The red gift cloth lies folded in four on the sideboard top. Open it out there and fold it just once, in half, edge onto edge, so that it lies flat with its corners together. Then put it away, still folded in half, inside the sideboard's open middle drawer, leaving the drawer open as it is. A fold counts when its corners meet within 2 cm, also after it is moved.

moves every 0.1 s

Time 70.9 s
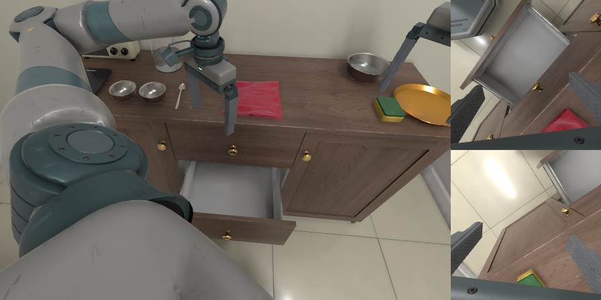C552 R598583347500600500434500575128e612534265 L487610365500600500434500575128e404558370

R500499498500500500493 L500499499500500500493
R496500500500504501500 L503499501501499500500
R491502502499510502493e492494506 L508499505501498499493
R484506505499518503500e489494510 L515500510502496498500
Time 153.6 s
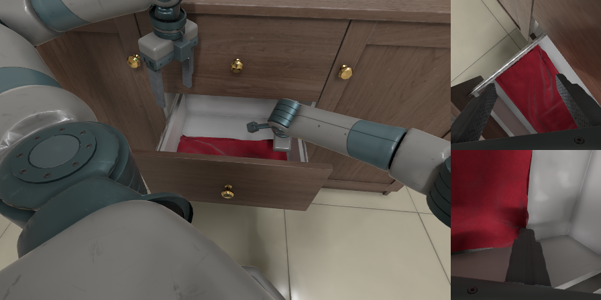C552 R544652384517585550509448585000e582569286 L463598375488599512558498581090e389550359

R500505503502500500500
R500511507504501501500
R500516510505501502500
R500517510505501502510
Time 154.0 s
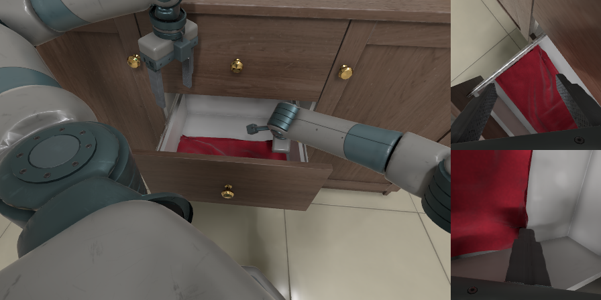C552 R544655386516584552509446584000e582572286 L463598375488599512558498581090e389550359

R500513507504501501507
R499509503503500501518
hold
R501500499501500500526
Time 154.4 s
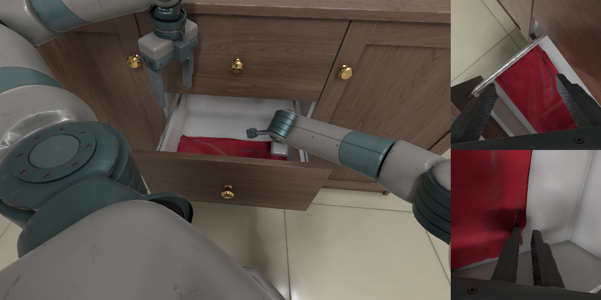C552 R544659388515582555511443582018e581575286 L463598375488599512558498581090e389550359

R501499498
hold
R501501498
R501503497
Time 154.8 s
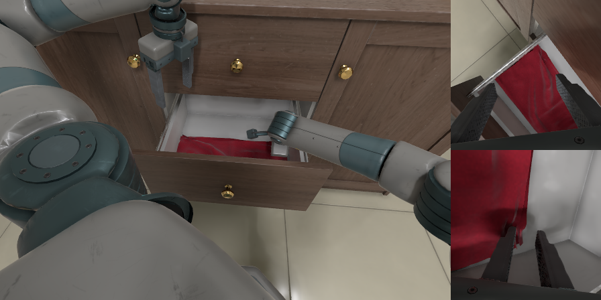C552 R544659387516582555511443581030e581575285 L463598375488599512558498581090e389550359

R501503493499501500500
R500503488497502501500
R499504481494503502500
R498504477492504502500
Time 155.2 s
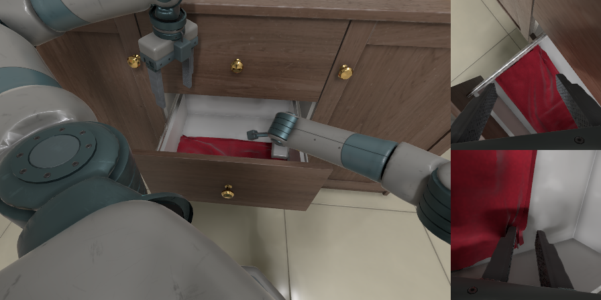C552 R544659385516583554512445582029e582575285 L463598375488599512558498581090e389550359

R498504477492504502500
R497501480493504501507
R497493486
R497482491497502501520
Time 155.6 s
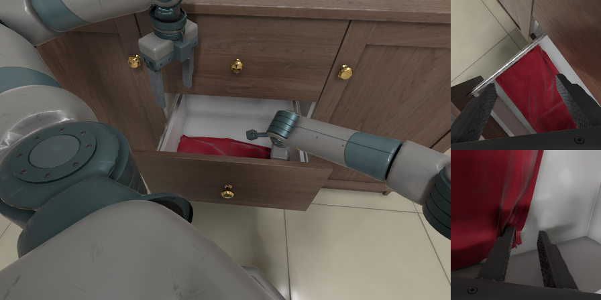C552 R543659379516587547517451585036e584574285 L463598375488599512558498581090e389550359

R496470495499501503500
R495464496501501505517
R494463496502502506500
R494468496502502507500
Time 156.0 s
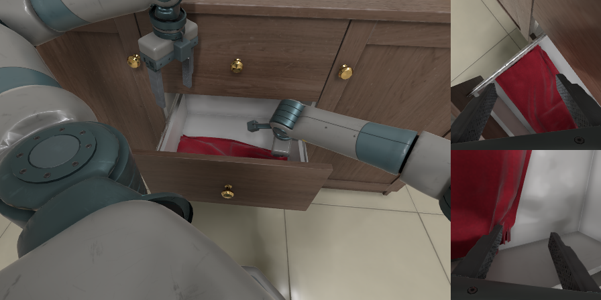C552 R542650377513587547520451585070e587569284 L463598375488599512558498581090e389550359

R495478497
hold
hold
hold
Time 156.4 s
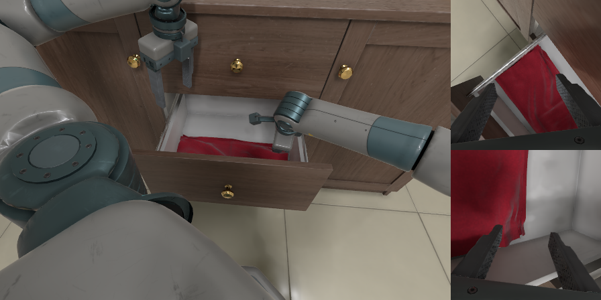C552 R541645377510587547523452584070e589566283 L463598375488599512558498581090e389550359

hold
Re499499500 Le500500500
R500496499e499497500 L500496499e500498500
R500492499e499494500 L500492499e500493500
R500487499e499489500 L500487499e500488500
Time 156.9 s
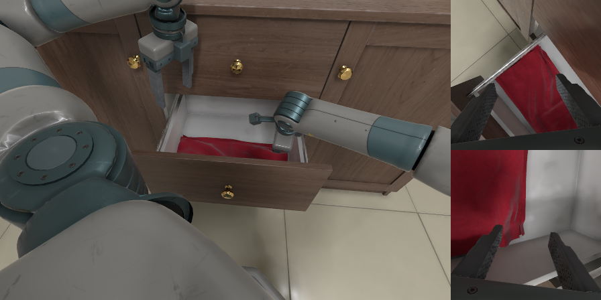C552 R541645377510587547523452584070e589566283 L463598375488599512558498581090e389550359

R500481499e499483500 L500481499e500482500
R500475499e499478500 L500475499e500478500
R500469499e499473500 L500469499e500474500
R500466499e499470500 L500466499e501472501
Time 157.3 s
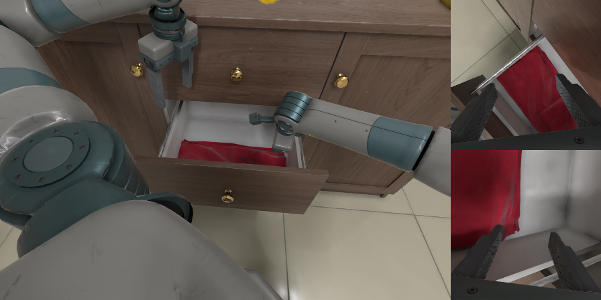C552 R541645377510587547523451584070e589566283 L463598375488599512558498581090e389550359

R500465500e499468501 L500465499e501470501
R500467500e499470501 L501467499e500470500
R500472500e499473500 L500472499e499472500
R499473499e499475500 L500473499e500474500
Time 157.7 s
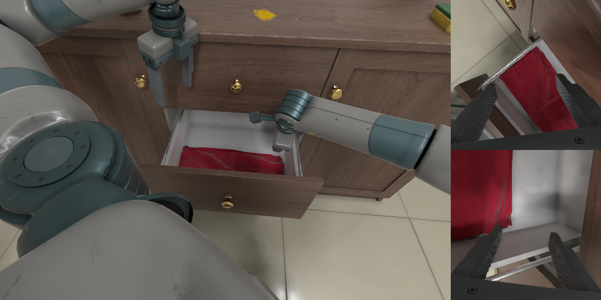C552 R541643377510587547523452584070e590566283 L463597375488599512558498581090e389550359

R500473499e499475500 L500473499e500475500
R500471499e499474500 L500471499e500474500
R500471499e499474500 L500472499e500473500
R500471499e499473500 L500470499e500472500
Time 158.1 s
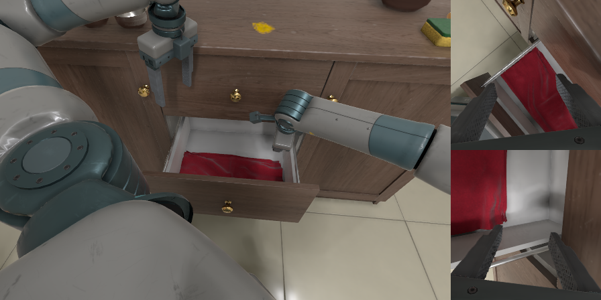C552 R541643377510587547523452584070e590566283 L463597375488599512558498581090e389550359

R500472499e499473500 L500471499e500472500
R500470499e499472500 L500470499e500472500
R500471499e499473500 L500471499e499471500
R500470499e499472500 L500470499e499470499
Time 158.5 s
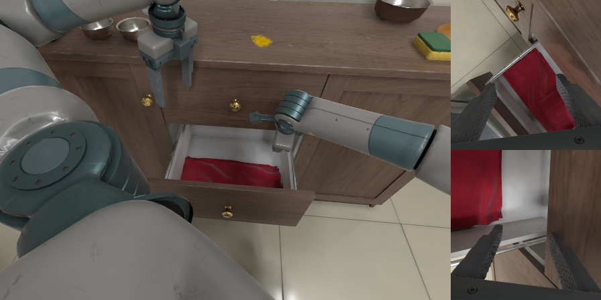C552 R541644377510587547523451584070e590566283 L463597375488599512558498581090e389551359

R500470499e499472501 L500470498e499470500
R500471499e499473501 L500471498e500473500
R499475499e498477500 L500476498e499476500
R499474499e498476501 L500474499e500476500
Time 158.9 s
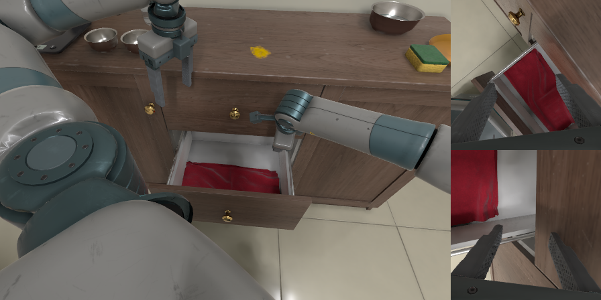C552 R541643377510587547523452584070e590565283 L463597375488599512558498581090e389550359

R499473499e499476500 L500473499e500475500
R500473499e499476500 L500473499e500475500
R500474499e499476500 L500474499e500475500
R500474499e499476500 L500474499e500475500
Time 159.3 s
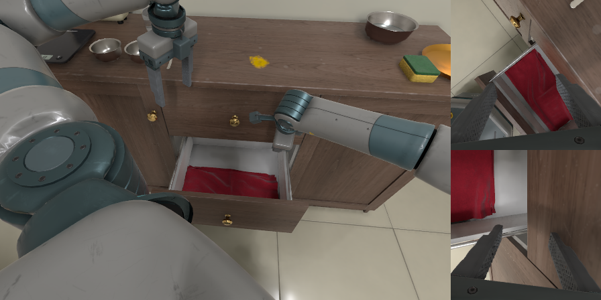C552 R541643377510587547523452584070e590566283 L463597375488599512558498581090e389550359

R500474499e498476500 L500474499e500475500
R500473499e498474500 L500473499e500473500
R500473499e498474500 L500473499e499471499
R500476499e498475501 L500475498e498471499
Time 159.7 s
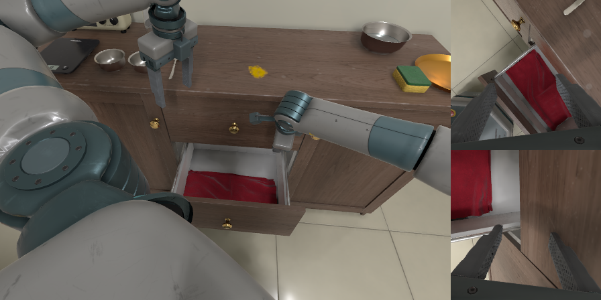C552 R541644377510587547523451584070e590565283 L463597375488599512558498581090e389549359

R500480499e498480501 L500480498e499476499
R500486499e498487501 L500486498e499484499
hold
hold
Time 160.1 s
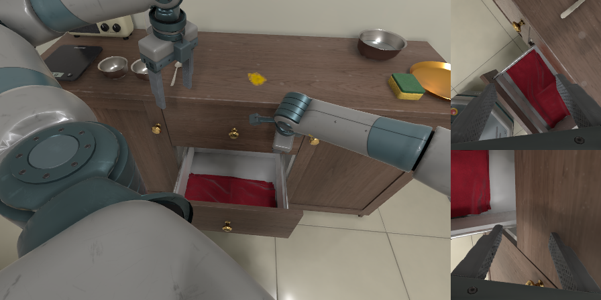C552 R541645377510587547523452584070e589566283 L463598375488599512558498581090e389550358

hold
hold
R502491488500500500507 L500498499
R504483475500500500513
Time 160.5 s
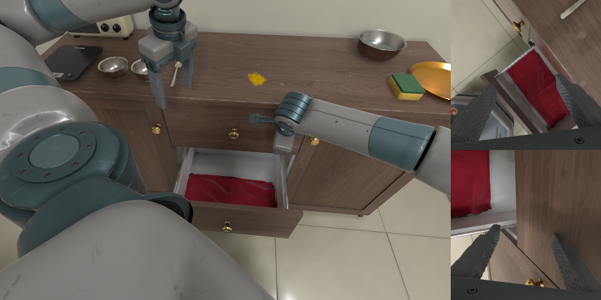C552 R541644375510587547523452584083e590566283 L463598375488599512558498581090e389550358

R506473461
R508468453500500500507
R507470455
R506475462
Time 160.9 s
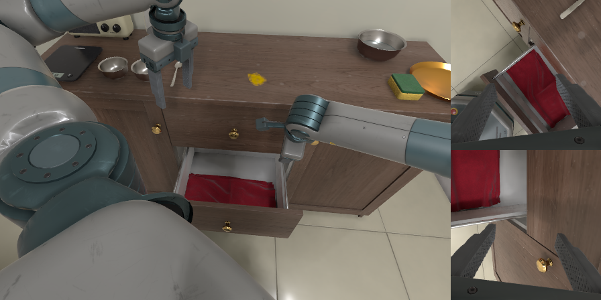C552 R543635362510587548523451584090e600560278 L463598375488599512558498581090e389550358

R504484475
hold
R501496494
hold
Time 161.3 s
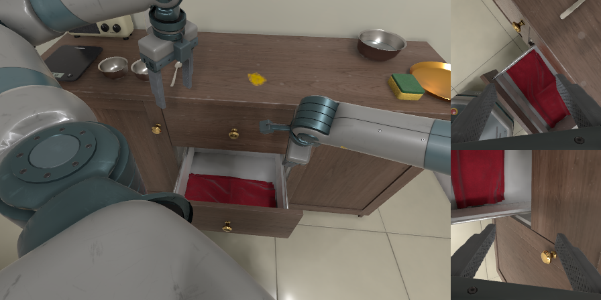C552 R544632358510587547523451584090e603557275 L463598375488599512558498581090e389550358

hold
hold
hold
hold
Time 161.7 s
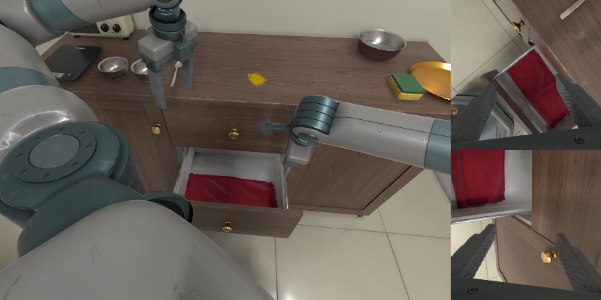C552 R544632358510588547523452584090e603557275 L463598375488599512558498581090e389550358

hold
hold
hold
hold
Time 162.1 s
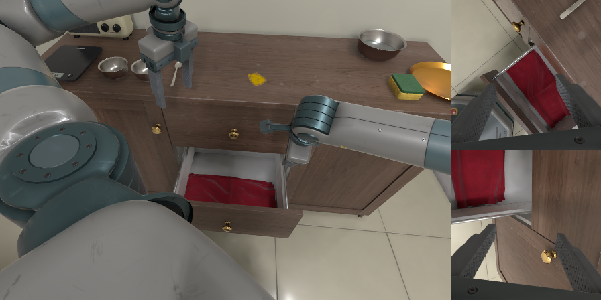C552 R544632358510588547523452584090e603557275 L463598375488599512558498581090e389550358

done
